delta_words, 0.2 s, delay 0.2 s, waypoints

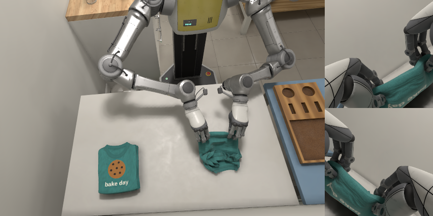R 119 852 271, 20 88 -42, 20 -46 -87, 1, tips 18 46 132, 27 63 136, 6 64 136, -12 57 132. L 242 851 280, -12 88 -46, 4 47 88, 1, tips 18 -48 131, 27 -66 136, 5 -65 136, -11 -60 132. Base. Camera 938, -7 89 44, 100 8 0

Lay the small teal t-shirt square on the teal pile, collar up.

R right 1 up 33 near 12 tipaway 3 tipleft 1 close 1t505537478i494474487m500485492r500499500 L right 1 up 33 near 12 tipaway 6 close 1t504467481i494528487m500515493r500501500 B500500500
